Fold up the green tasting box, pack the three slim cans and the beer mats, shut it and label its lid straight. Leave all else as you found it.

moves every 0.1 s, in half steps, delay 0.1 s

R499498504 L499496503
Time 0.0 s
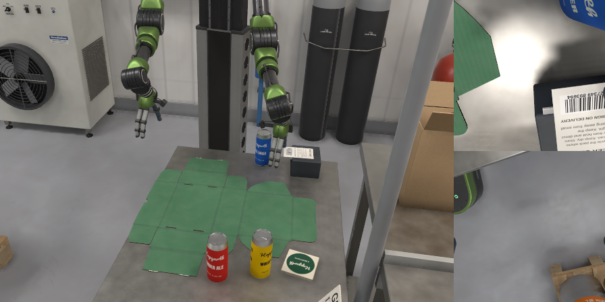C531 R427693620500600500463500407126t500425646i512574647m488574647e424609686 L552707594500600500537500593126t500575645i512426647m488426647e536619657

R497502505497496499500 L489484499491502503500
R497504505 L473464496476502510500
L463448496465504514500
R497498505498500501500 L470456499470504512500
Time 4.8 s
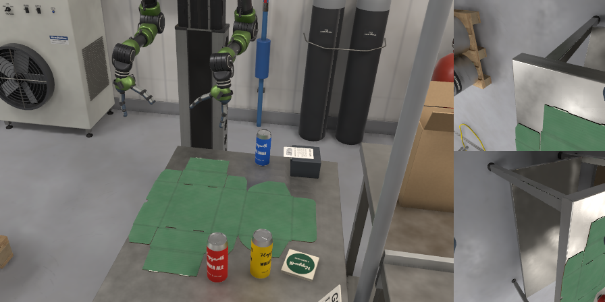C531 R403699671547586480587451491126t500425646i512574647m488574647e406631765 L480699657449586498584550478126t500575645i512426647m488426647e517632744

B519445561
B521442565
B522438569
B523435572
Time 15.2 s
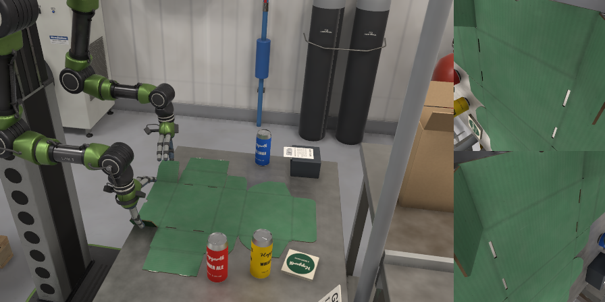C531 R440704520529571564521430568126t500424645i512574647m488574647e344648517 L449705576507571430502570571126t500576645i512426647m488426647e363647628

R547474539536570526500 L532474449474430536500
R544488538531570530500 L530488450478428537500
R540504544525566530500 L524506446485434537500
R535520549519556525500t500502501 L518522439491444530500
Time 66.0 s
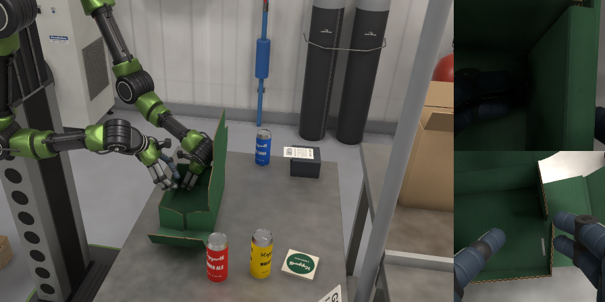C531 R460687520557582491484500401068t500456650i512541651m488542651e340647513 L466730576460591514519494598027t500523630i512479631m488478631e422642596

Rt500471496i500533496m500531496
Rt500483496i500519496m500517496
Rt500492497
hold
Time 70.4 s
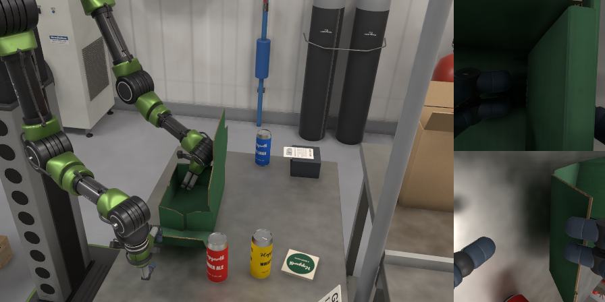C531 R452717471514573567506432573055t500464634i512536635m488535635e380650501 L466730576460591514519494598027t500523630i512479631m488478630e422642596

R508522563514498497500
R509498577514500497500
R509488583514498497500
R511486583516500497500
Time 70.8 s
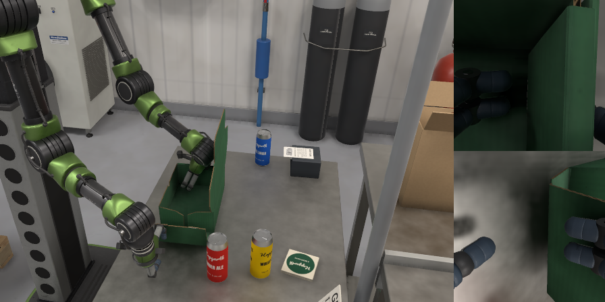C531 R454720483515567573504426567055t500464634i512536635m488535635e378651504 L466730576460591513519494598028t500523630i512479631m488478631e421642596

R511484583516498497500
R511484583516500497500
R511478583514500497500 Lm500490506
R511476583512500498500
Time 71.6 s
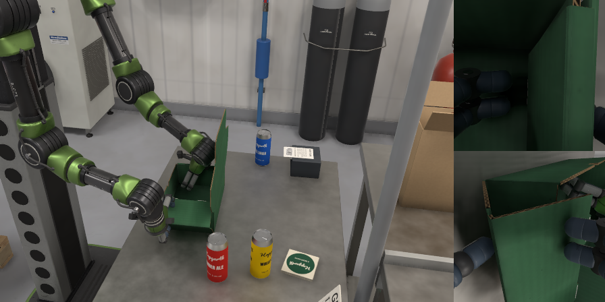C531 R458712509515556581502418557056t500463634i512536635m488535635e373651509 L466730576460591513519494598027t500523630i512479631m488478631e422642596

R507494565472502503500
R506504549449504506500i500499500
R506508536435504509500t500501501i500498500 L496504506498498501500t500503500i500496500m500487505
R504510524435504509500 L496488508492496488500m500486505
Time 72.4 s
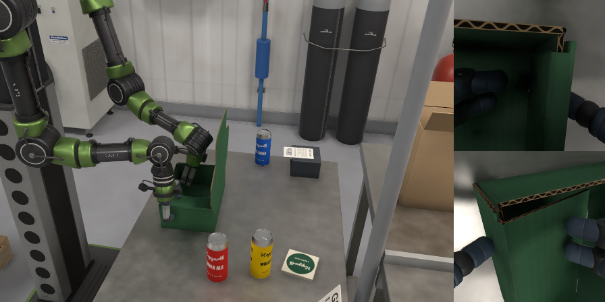C531 R460715521511593535511464593055t500463635i512536635m488535635e369652512 L466723576480598504515499599033t500523629i512477631m488470634e406649607

R499514504453502511500t500503500i500497500m500498500 L504454501466500418500i500501500m500505496
R500514500470500516500t500505499m500497500 L509460501466500412500t500499500i500501500m500505497
R499516496484500522500i500497499 L508470499472500429500t500493497i500505498m500510496
R496516495491500524500m500498500 L506480498480500454500t500494500i500506500m500506499
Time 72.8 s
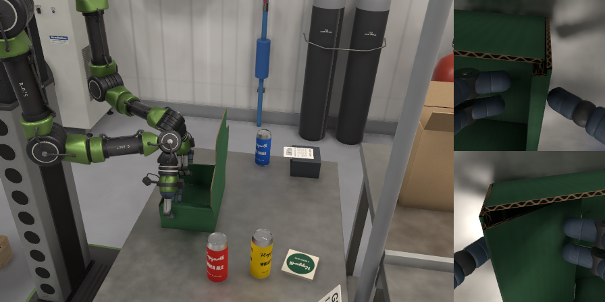C531 R460717521505599514513485598051t500466634i512534635m488533635e374651513 L468717576524596487517509598028t500522629i512478630m488475631e389652620

R494518494492500526500t500502499i500498499 L503490497491502478500t500491501i500510501m500511501
R494520494492498528500m500498499 Lt500502501i500504501m500510501
R494520494495498529500 Lt500503500i500505500m500506500
R494516494497498528500 L498502501i500503500m500505500
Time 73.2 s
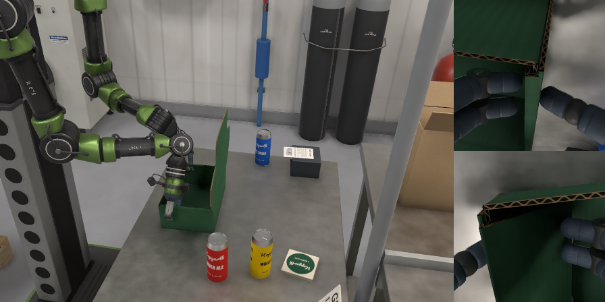C531 R459720520488599509515492599048t500468633i512532634m488532634e383650515 L469715576537591481520512597014t500517630i512486631m488486631e382651626

R493514492499500528500t500501499i500499499 L496504501t500490496i500505497m500503497
R493512492499498528500 L496506501t500482491i500509495m500508495
R493512492499498528500 L498506501t500496500i500501500m500501500
R493512492498498526500m500499499 L498506501t500502501i500501500m500501501
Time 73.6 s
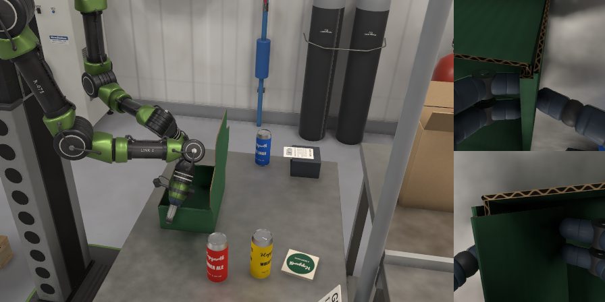C531 R457723519471595508515496599046t500469633i512531634m488532634e392648516 L469716576537591481520512597005t500511627i512490629m488489628e381651627

R494512494497498522500t500500499 L498508501t500498499i500506498m500505499
R494510494498498520500 L498510501t500491494i500510495m500509495
R495508491i500500499 Li500509496m500508496
R496508489497500505500t500501499i500499499 L499506503t500492496
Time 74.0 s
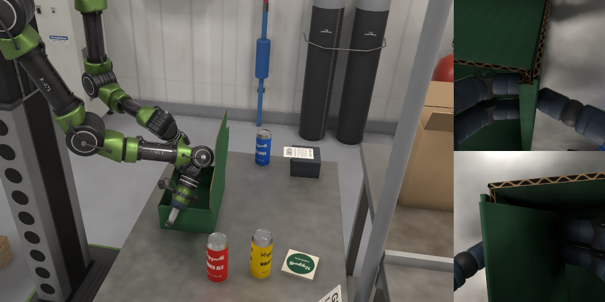C531 R456725517458590507514499599046t500469632i512531633m488532633e402645517 L469717575537591481520512597004t500512626i512491629m488491629e382651626

R497508486m500498499 Lt500493497
R497508486495498497500 Li500507497
R499508490i500500499 Lt500494497
R500508494496498499500t500501499i500499499m500496499 Lm500506498
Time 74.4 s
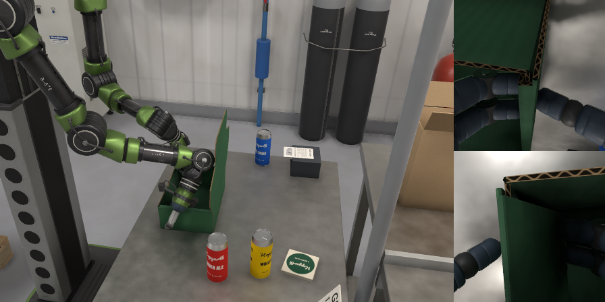C531 R456726515458591505513501599045t500470631i512531632m488534632e402645517 L469717576538591481520513597004t500512627i512491629m488491629e382651626

R499508496494498500500 Lt500494498
R499508498494498500500 Li500507498
R497508499494498500500t500504498i500496498m500493498
R497506499t500505497i500494497m500491497 Lt500495498
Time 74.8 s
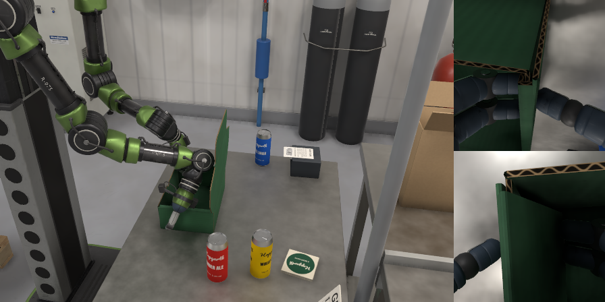C531 R456727515458591502512503599044t500471630i512530632m488533632e403645518 L469717576537591481520513597004t500512627i512491629m488491629e382651626

R497506499t500505497
R499506498496500501500t500505498i500494498m500491498 Li500506497
R499506496t500504499i500494499m500491498 Lt500496498m500505497
Rt500504499i500494499m500491498 Lm500505498
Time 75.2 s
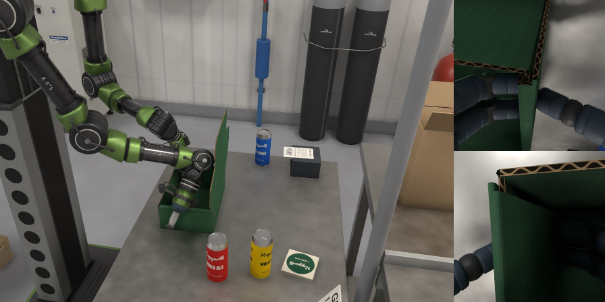C531 R456728515458591500511505599034t500477627i512526630m488529630e403644518 L469717576538591481520513597004t500512627i512490629m488490629e382651626

Rt500504499i500494499m500491498
Rt500504499i500493499m500491498
Rt500504499i500493498m500490497
Rt500505499i500492498m500490497
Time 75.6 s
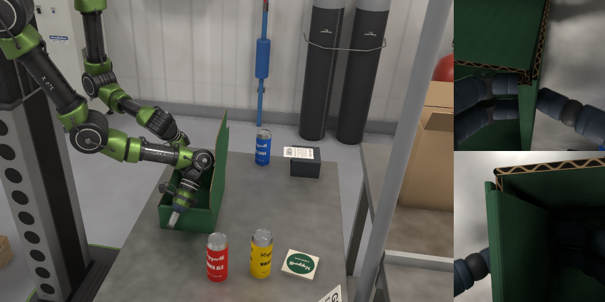C531 R456728515458591499511506599025t500482626i512523630m488525631e404644518 L469717576538591481520513597005t500512627i512490629m488490629e382651626

Rt500505499i500492498m500490497
Rt500505498i500491497m500489496
Rt500505498i500491497m500489496
Rt500506498i500491496m500489496
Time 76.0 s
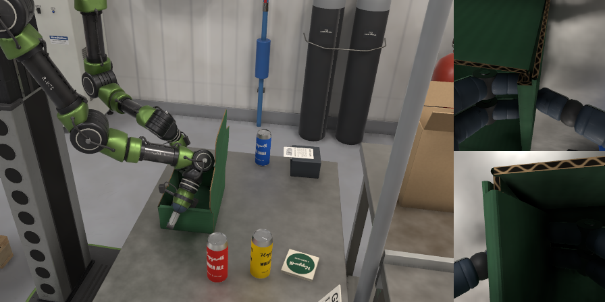C531 R456728515458591499511506599018t500485625i512519630m488521630e404644518 L469717576537591481520513597005t500512627i512490629m488490629e382651626

R499504496i500491496m500489496 Lm500506497
Rt500507497i500491496m500489496
R497506497t500508496i500490496
Rm500489495
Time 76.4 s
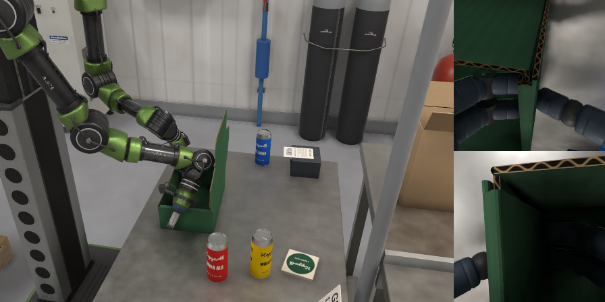C531 R456728515458591498511507599014t500486625i512517630m488518630e404644518 L469717576538591481520513597005t500512627i512490629m488490629e382651626

Rt500509496i500490496m500489495
Rt500510495m500489495
Ri500490495
Rt500511494i500490495m500489495
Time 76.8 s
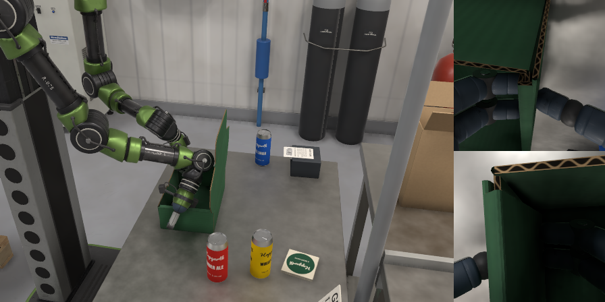C531 R456728515458591498510507599011t500487625i512515630m488516630e404644519 L469717576538591481520512597005t500512627i512490629m488490629e382651626

hold
Rt500512493i500489494m500488494
hold
R497508499
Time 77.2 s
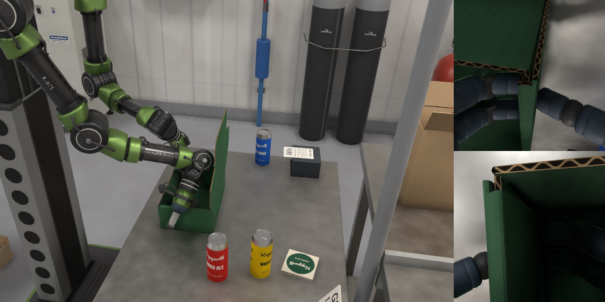C531 R456728515458591498510507599010t500487625i512514630m488514630e404644519 L469717576537591481520512597005t500512627i512490629m488490629e382651626

R497510499t500513492i500489494m500488493
R497514499
R497518499
R497518499
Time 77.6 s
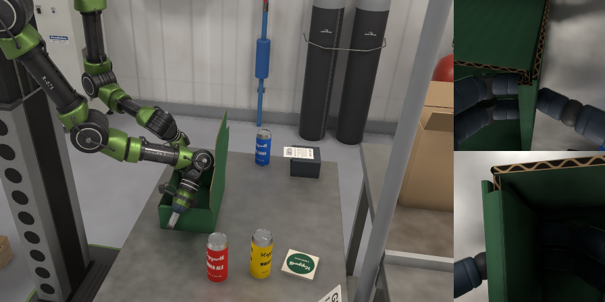C531 R456728515459591497510508599007t500488625i512512629m488512630e404644519 L469717576538591481520513597005t500512627i512490629m488491629e382651626

R497518499t500513493i500490494m500489493
hold
Rm500490494 L498504501500500500500
hold
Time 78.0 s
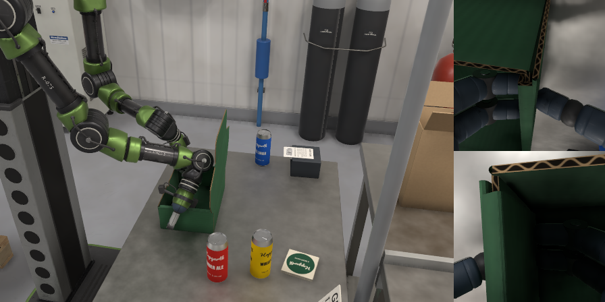C531 R456729515459591496510508599006t500488625i512511629m488511629e404644519 L469717576538591481520513597005t500512627i512490629m488491629e382651626

hold
hold
R497520499t500511494i500493495m500492495
R497524499t500510496i500494496m500494496
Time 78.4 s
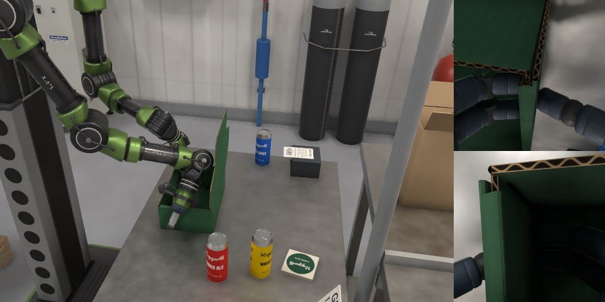C531 R456729515459591496510508599005t500488625i512510629m488510629e404644519 L469717575538590481520513597005t500512627i512490629m488491629e382651626

R498526501t500508497i500496497m500495497
R496530501i500497498m500497497
R496532499t500507497i500498499m500498498
R494534500t500507497m500499499
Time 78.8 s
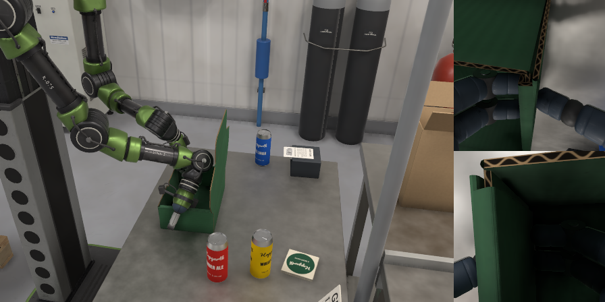C531 R457729515461592496510509599005t500487626i512509627m488509628e404644519 L469717575538590480520513597005t500512627i512490629m488491629e382651626

Ri500499500
Rt500507497
hold
hold
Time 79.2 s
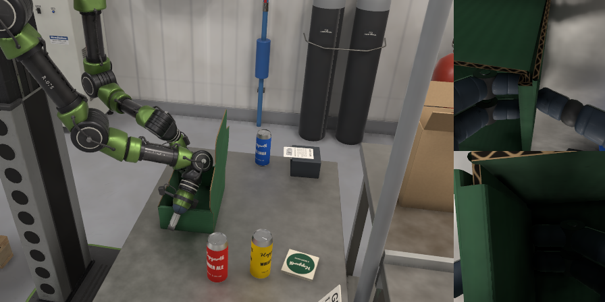C531 R457730515462592495510509599006t500486626i512508627m488508627e404644519 L469717575538590480520513597005t500512627i512490629m488491629e382651626

R491514499t500511495i500498499m500497499
R491504499t500512494i500497498
R491492499m500497498
R491484499
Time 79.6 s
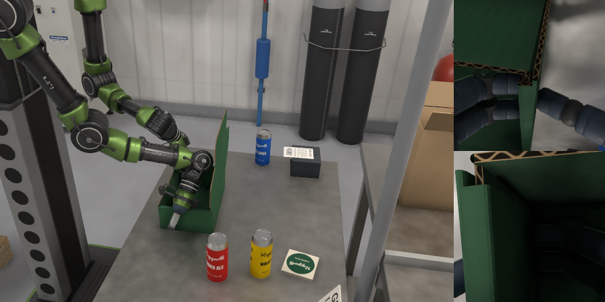C531 R457730515461592495510509599005t500486627i512508627m488508627e404644519 L469717575538591481520513597005t500512627i512490629m488491629e382651626

R493484498515506506500
R497488499518508503500t500513492i500494497m500494497
R499502498m500494498
R500514500511506503500t500514492i500493497
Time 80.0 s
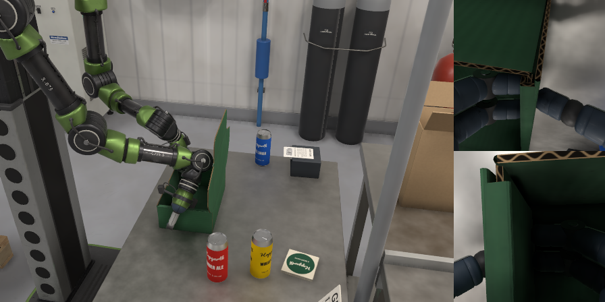C531 R456728515459591500511504599005t500486628i512509628m488508627e402645518 L470717575538590481520513597005t500512627i512491629m488490629e382651626

R500522500t500514491 L497506503i500507497m500507496
R499528498
R499536498
R497542499
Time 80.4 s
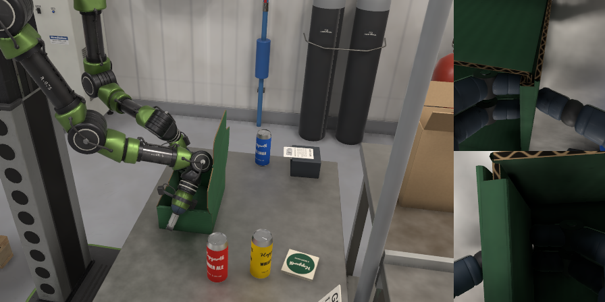C531 R456729515461592501512504599004t500486628i512508627m488507628e403644518 L469716575538590480520513597005t500513627i512491629m488490629e382651626

R497544499
hold
hold
Ri500495498
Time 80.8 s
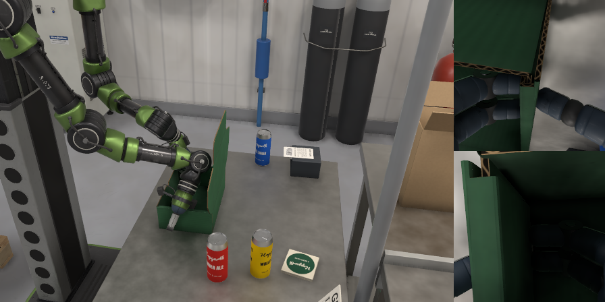C531 R457730515463593499512505599005t500485628i512507627m488507627e403644518 L469716575538590480520513597005t500513627i512491629m488490629e382651626

hold
R492536496t500511494i500496498m500497498 Lt500497499i500505498m500505497
R492530496t500504499i500499500m500499500 Lt500499499i500502499m500502499
R492524496t500499500i500501500m500501500 Lt500501500i500499500m500499500
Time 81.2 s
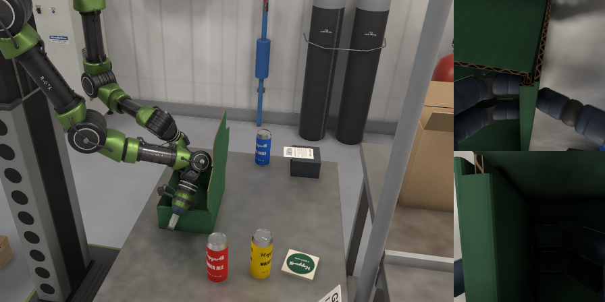C531 R457730515463593498511506599005t500485628i512507627m488506627e403644518 L469716575538590480520513597005t500513627i512491629m488490629e382651626

R492522496t500498500i500503500m500503500 Lt500502500i500498500m500498500
R492516496514506510500t500501499i500502500m500502500 Lt500504500i500497500m500497500
R496486493511506501500t500501499i500502500m500503501 Lt500505500i500497499m500497499
R495450491510504486500t500496499i500509501m500512503 L498496501t500512501i500486500m500487500
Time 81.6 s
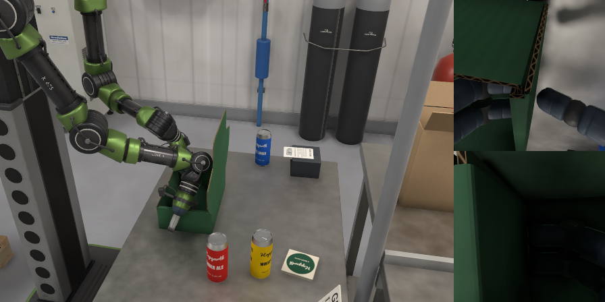C531 R457731516463593500512504599010t500481629i512509627m488507626e402645518 L469717576538591481520513597014t500516627i512486630m488485630e382651626

R494418489512504473500t500489500i500515503m500518504 L493472504497500503500t500510502i500485500m500486500
R489400491516504461500t500488501i500515503 L485440507494502508500t500508502
R478396491522504453500t500495501 L470410518487504519500i500496501m500496501
R471394489528502446500 L460398526480508528500
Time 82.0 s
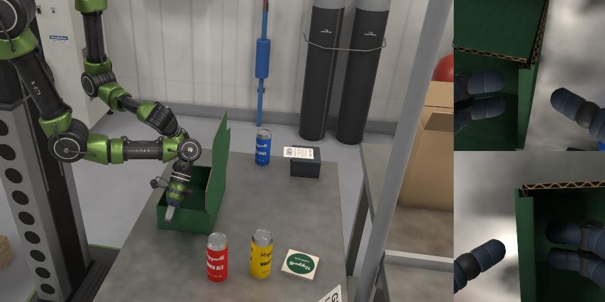C531 R456716514483598509513493599036t500471629i512523630m488524630e383650514 L467709577533592477520517597037t500526629i512472630m488472630e379651628

R468394487532502443500 L457404529477510531500
R470398487532502443500i500502501 L462422525478508528500i500501500m500501500
R475416489526502451500 L476452516485506520500i500501500
R483438493520500464500
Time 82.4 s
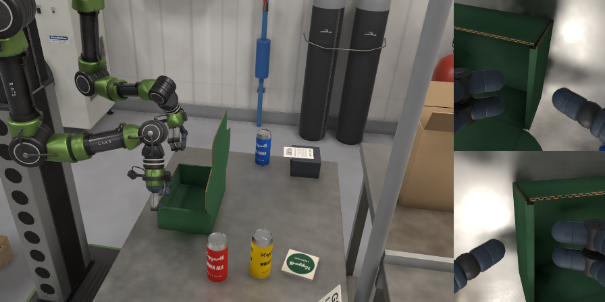C531 R452700512512596525509474596036t500472629i512525630m488525630e364651511 L461695581517592465520532593036t500527629i512473631m488473631e375650629

R491464497510500480500
Rm500501501
hold
hold
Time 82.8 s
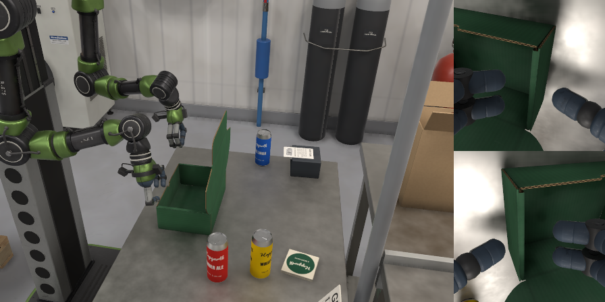C531 R451694512524592531506467594036t500472629i512526631m488526631e353650511 L460694581514592463520534592036t500527629i512474631m488473631e375650628

hold
hold
hold
R496500499
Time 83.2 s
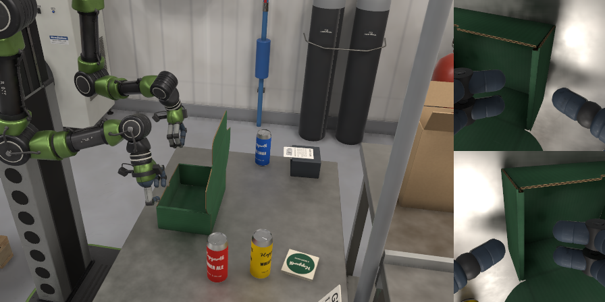C531 R451694512524592531506467594036t500472629i512526631m488526631e353650511 L460694581514592463520534592036t500527629i512474631m488473631e375650628

R495502497 L497500503
hold
hold
L498500501
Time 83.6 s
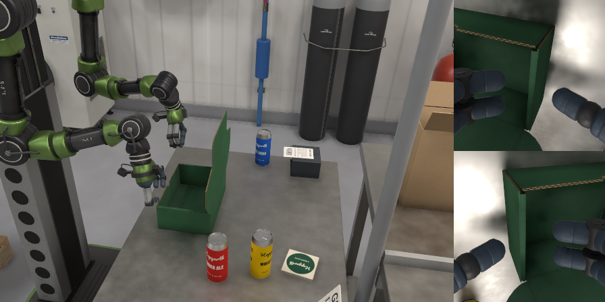C531 R450694511524592531506467594036t500472629i512526631m488526631e353650512 L460694582514592463520534592036t500527629i512474631m488473631e374650628

hold
hold
L509534491518502515500
L520566483534504533500t500495498i500504499m500504499
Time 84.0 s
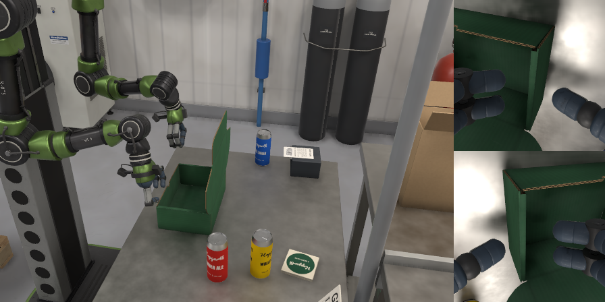C531 R450694511524592531506467594036t500472629i512526631m488526631e353650512 L460695581512593465520532593036t500527629i512474631m488473631e376650627

R500500500 L530590475545506546500t500497500i500503500m500503500
L531592473547506547500t500495498i500504499m500504499
L527592474545506546500t500490495i500508497m500508497
L520590478541508541500t500499500i500501500m500501500
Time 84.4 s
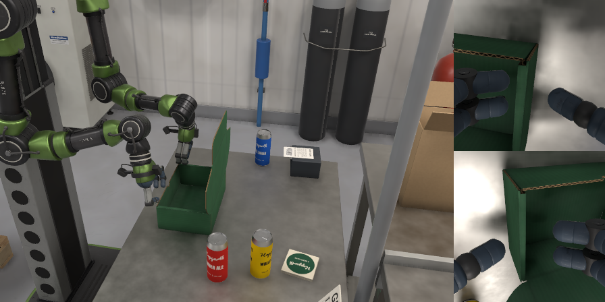C531 R451694511524592531506467594036t500472629i512526631m488526631e353650512 L465710578488599489517513598028t500522628i512477630m488477630e393651617

L511584488536506539500t500495499i500504499m500504499
L501576496529506537500t500505504i500498502m500498502
L496562501520502527500
L492550503510502518500
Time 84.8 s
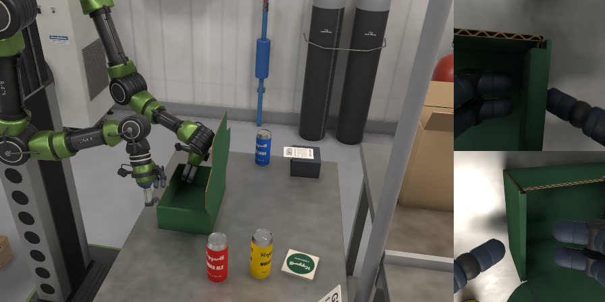C531 R450694511524592531506467594036t500472629i512526631m488526631e353650512 L466724576464593510520497598022t500520628i512480630m488480630e414646602

L494538502505500509500
L496532501
L495534504
L494540506
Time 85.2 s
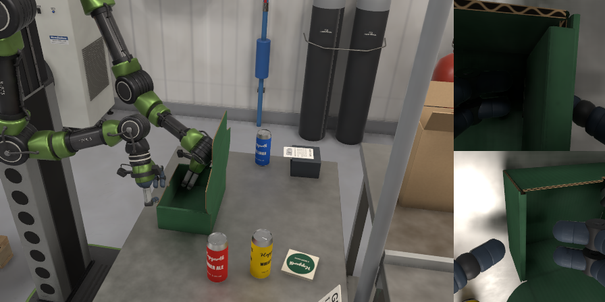C531 R450694511524592531506467594036t500472629i512526631m488526631e353650512 L466729575462591513520494598027t500523630i512479631m488479630e421642597

L496534508
L495530510m500495505
Lm500494507
L493528511
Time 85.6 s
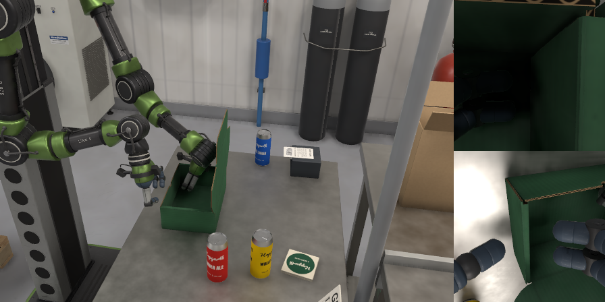C531 R450694511524592531506467594036t500472629i512526631m488526631e353650512 L466731575462592513521495598025t500523630i512479631m488483625e423642595

Lm500493509
Lm500492510
Lm500490510
L493524511502498506500t500504500i500495500m500484511
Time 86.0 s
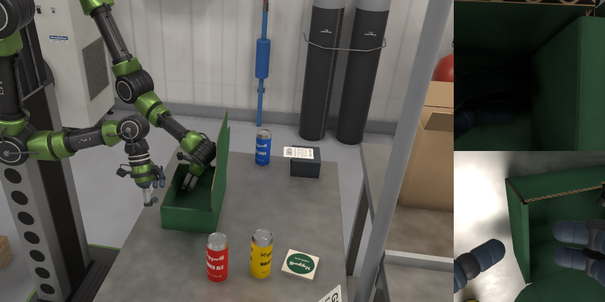C531 R450694511524592531506467594036t500472629i512526631m488526631e353650512 L466731575462592513521495598024t500523630i512479631m488483625e422642596

L496500512497498499500t500505500m500481512
L497470511493496492500m500479512
L495440510486494484500m500477512
L491414509479494475500m500481507
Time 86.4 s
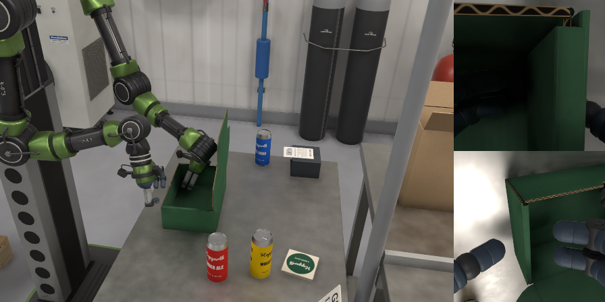C531 R451694511524592531506467594036t500472629i512526631m488526631e353651512 L467729576466593510520497598037t500527630i512474631m488471635e418644599

L484400514470496466500m500502497
L477394520461498460500m500511494
L474394523456498456500m500512493
L475394525451498455500m500507496
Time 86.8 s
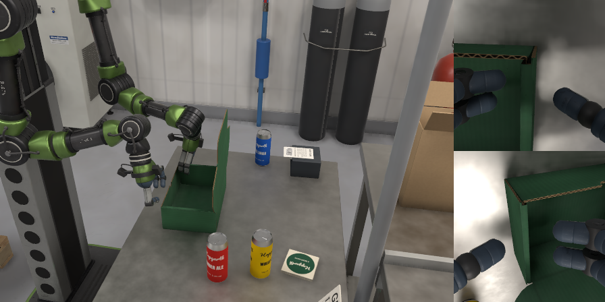C531 R450694511524592531506467594036t500472629i512526631m488526631e353650512 L465712577486599491519511598039t500527630i512474631m488469633e401650612

L476404523454498458500
L479418520461498465500
L485444513475500477500m500501500
L490470508487500487500
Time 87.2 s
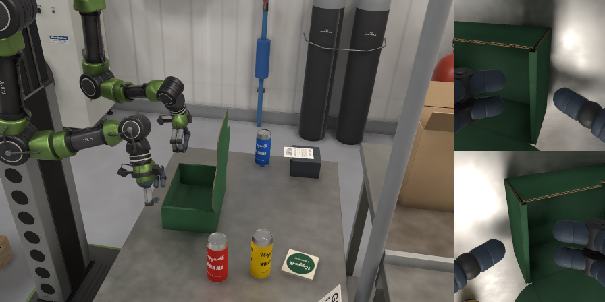C531 R451694511524592531506467594036t500472629i512526631m488526631e353650512 L462695581511593465524532592037t500527630i512474631m488473631e378651626

hold
hold
hold
L506534494516498518500t500495500i500505500m500505500
